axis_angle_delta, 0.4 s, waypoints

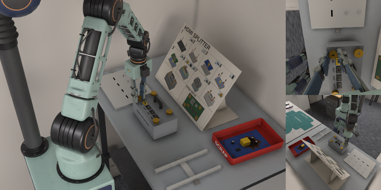R 385 313 961, 1 1 -100, 97 22 1, 25. Base. Camera -137 -770 1970, 34 69 -64, 89 -45 0

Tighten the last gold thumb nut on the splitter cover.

position: 0.1 0.0 -0.1; rotation: 0.00 0.00 -1.00 6.0; gripper: 3.9
base: 0.0 0.0 0.0
